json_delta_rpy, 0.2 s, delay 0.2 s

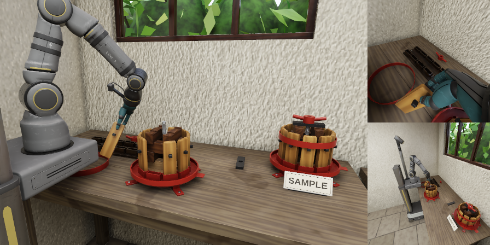R 296 -100 179, -40 30 -87, 89 34 -29, 9, tips 12 28 105, 20 49 106, 5 50 105. Base. Camera -474 -676 444, 90 35 -26, 37 -93 0

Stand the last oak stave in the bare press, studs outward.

{"arm": {"position": {"x": -28.7, "y": -39.9, "z": 7.6}, "rotation": {"roll": -2.3, "pitch": -3.8, "yaw": -2.6}, "grip": 0.00}}
